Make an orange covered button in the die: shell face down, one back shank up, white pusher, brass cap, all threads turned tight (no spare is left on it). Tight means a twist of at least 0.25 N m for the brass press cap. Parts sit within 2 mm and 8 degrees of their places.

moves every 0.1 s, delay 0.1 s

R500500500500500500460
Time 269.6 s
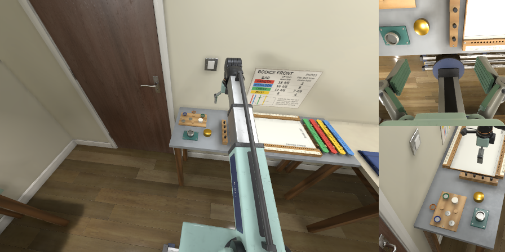C545 R553633422500600500599500486096e552583399

R495506507500500500460
R487515518501500500460
R478526530501500500472
R471533538
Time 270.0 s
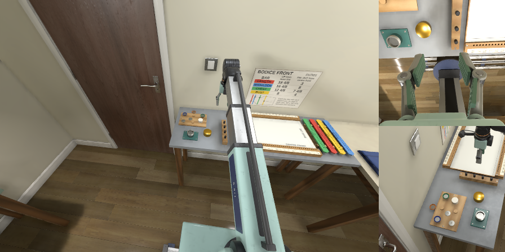C545 R550636426500600501599500486052e550585401

R468536543501500500500
R467538544
R467538545502500500500
R467538545
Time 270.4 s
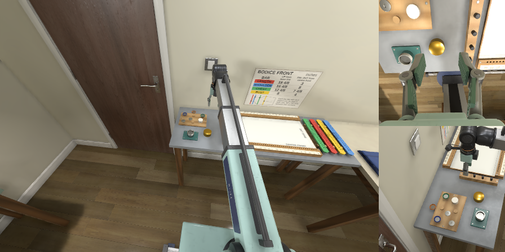C545 R539649441500600501599500486052e541595414

R467538545
R467538544502500500500
R467538544
R467538544
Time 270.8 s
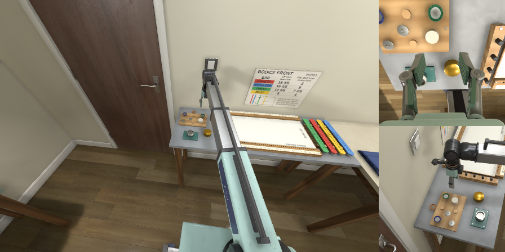C545 R528662457501600503599500486052e531607429

R467538545501500500500
R467539545502500500500
R470534540
R475529533
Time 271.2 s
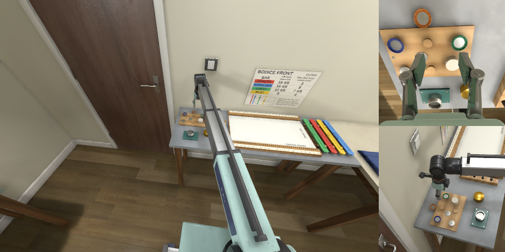C545 R518674471501600504599500486052e520619444

R484519523
R492510512
hold
R499500500
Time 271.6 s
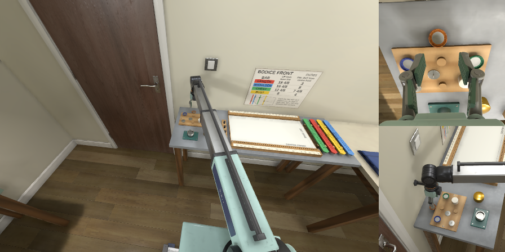C545 R511682480501600505599500486052e514626453

hold
hold
R499508503
R498522508501500500500
R497531512
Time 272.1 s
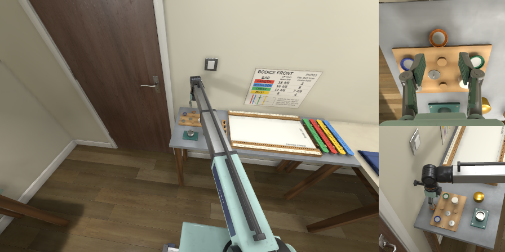C545 R511683480501600505599500486052e514626453

R497533512
R498528509
R499522505
R499515502
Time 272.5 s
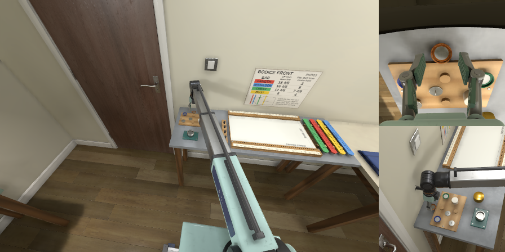C545 R510692484501600506599500486052e513636456

hold
hold
hold
R500500500500500500481
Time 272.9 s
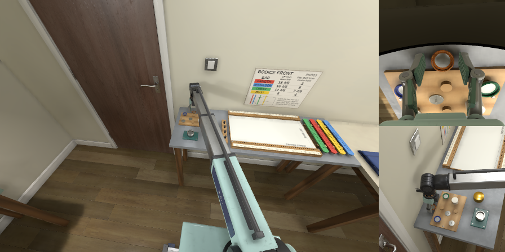C545 R509697485501600506599500486052e513639457

hold
hold
hold
hold
hold
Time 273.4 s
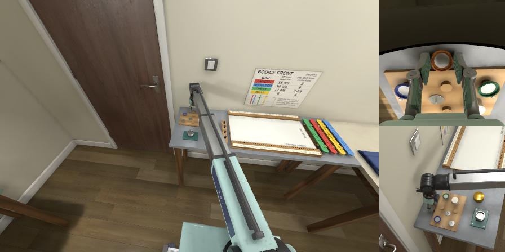C545 R509697485501600506599500486036e513639457

hold
hold
R500485499
R500469496
R499456486501500500500
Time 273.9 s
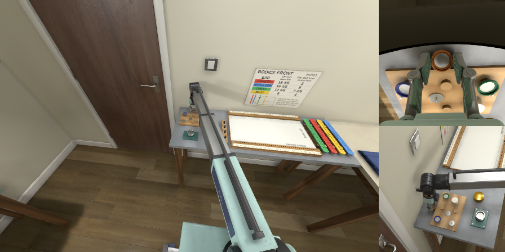C545 R509695484501600506599500486036e513638456

R497456474
R496467458502500500500
R495481447503500500500
R494492440504500499500
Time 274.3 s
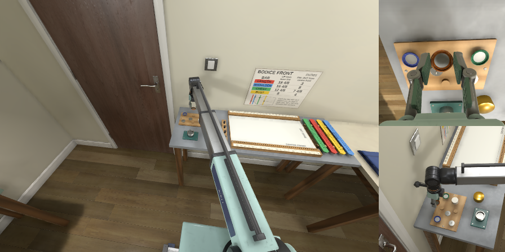C545 R508681474501600508599500486036e512626448

R494497438504500499500
R493499438503500499500
R493499438503500500500
R493499438503500500500
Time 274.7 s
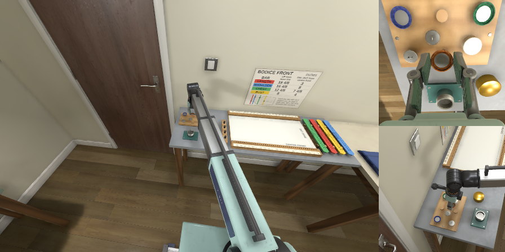C545 R506680453502599512599500486036e510624424

R494499438503500500500
R493499438503500499500
R493499440503500499500
R495499448
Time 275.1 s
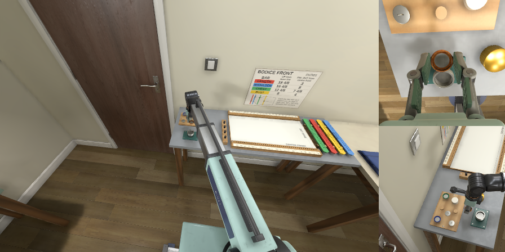C545 R503679431502599516599500486036e508624400

R496500460502500500500
R498500476
hold
hold
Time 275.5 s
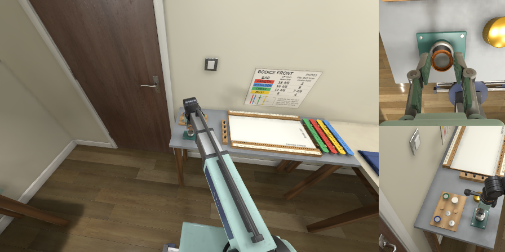C545 R502679418502598519599500486036e507624383

hold
R499510499499500498500
R498519499499500495500
R498523499
R498519499
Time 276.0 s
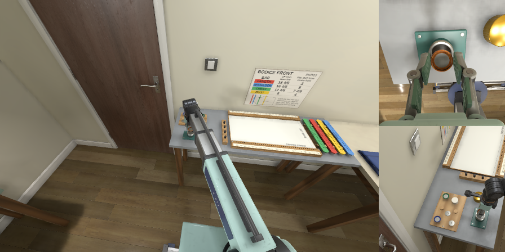C545 R502682417505598518599498486036e506627383

R500511499
R500506500
R500503500
hold
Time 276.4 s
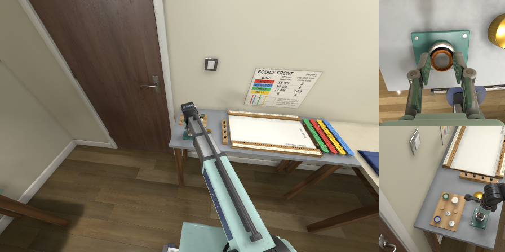C545 R501687417507598518599496486036e504631383

hold
hold
R500500500500500500510
hold
hold
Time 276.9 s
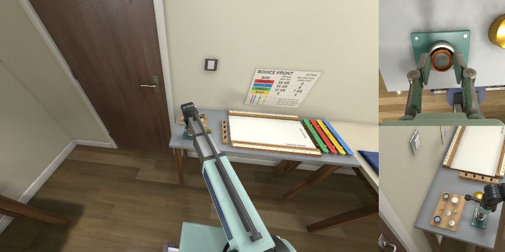C545 R501687417507598518599496486037e504631383

hold
hold
hold
R500490509499500500494
R500482520498501501500
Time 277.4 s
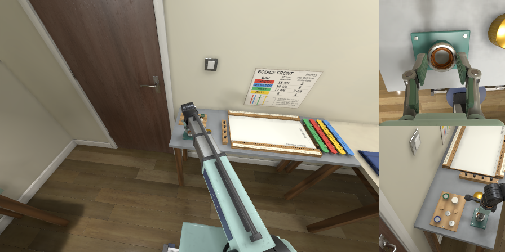C545 R502687417507598518599496486046e504631383

R501483537496501502500
R501493551494502503500
R501501560493502503500
R501504563492503503500
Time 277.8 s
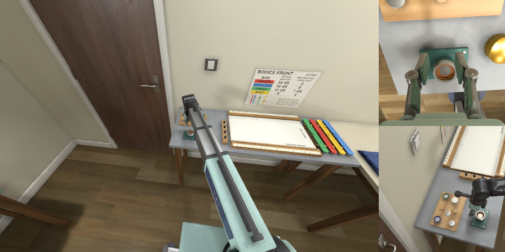C545 R502683428505599514599497485040e505627396

R500504563492503503500
R500503561493503503500
R501503553494502502500
R501502542496501502500
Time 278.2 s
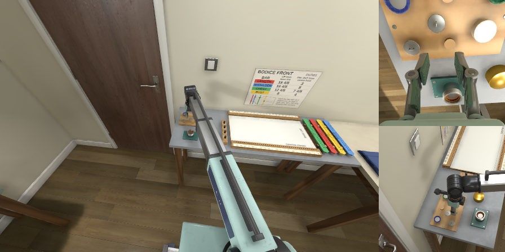C545 R502684450502600504598499482040e506627423

R501501525497501501500
hold
hold
R500500500
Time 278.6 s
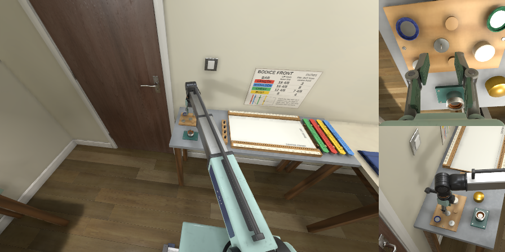C545 R502685461500600499598500481040e507628437

hold
R500502500500500500476
R499510500
R499519500500499500500
R499523500
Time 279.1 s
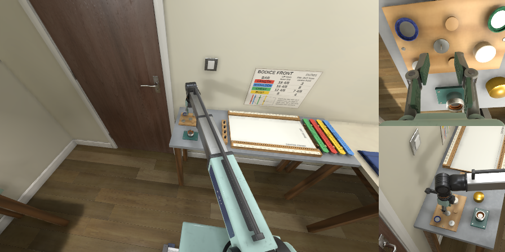C545 R502686461500600499598500481034e507629437

R500521500
R500517499
R500514500
R500509500
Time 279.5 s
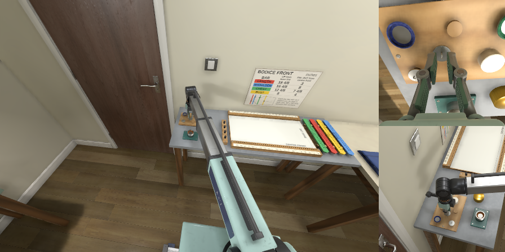C545 R502693461500600499598500481016e507635437

hold
R500501500
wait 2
R500500500500500500484
hold
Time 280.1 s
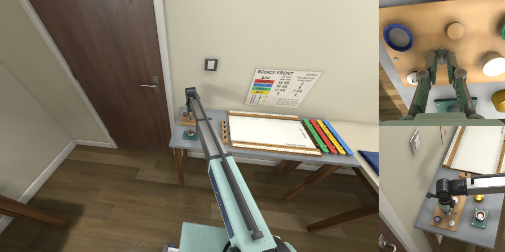C545 R502695461500600500598500481016e507637437

hold
hold
hold
hold
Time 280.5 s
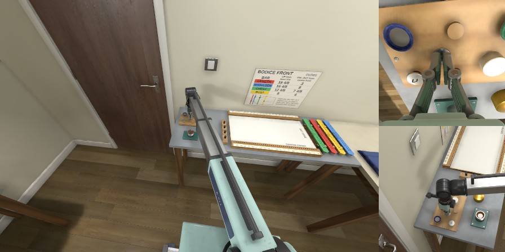C545 R502695461500600500598500481003e507637437

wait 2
R500486499
R500472496500499500500
R500462486501496500500
R500464473500491500500
